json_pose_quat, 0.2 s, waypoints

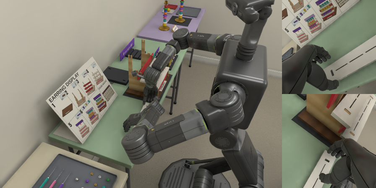R 424 -97 62, 7 38 -92, 10 -92 -38, 60, tips 15 9 124, 21 84 125, 4 84 125, -12 85 121, -27 87 109. L 403 106 35, 0 0 -100, -100 -7 0, 64, tips 14 -7 124, 21 -87 126, 4 -86 125, -12 -87 122, -28 -89 109. Base. Camera 78 832 977, 28 -70 -66, -93 -38 0
{"right": {"position": [0.424, -0.097, 0.062], "rotation": [0.194, -0.979, -0.040, -0.044], "gripper": 0.060, "thumb": [0.015, 0.009, 0.124], "index": [0.021, 0.084, 0.125], "middle": [0.004, 0.084, 0.125], "ring": [-0.012, 0.085, 0.121], "little": [-0.027, 0.087, 0.109]}, "left": {"position": [0.403, 0.106, 0.035], "rotation": [0.003, -0.731, 0.682, -0.001], "gripper": 0.064, "thumb": [0.014, -0.007, 0.124], "index": [0.021, -0.087, 0.126], "middle": [0.004, -0.086, 0.125], "ring": [-0.012, -0.087, 0.122], "little": [-0.028, -0.089, 0.109]}, "base": [0.000, 0.000, 0.000]}

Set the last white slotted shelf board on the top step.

{"left": {"position": [0.397, 0.105, 0.017], "gripper": 0.065, "thumb": [0.015, -0.007, 0.124], "index": [0.022, -0.087, 0.125]}, "base": [0.000, 0.001, 0.000]}
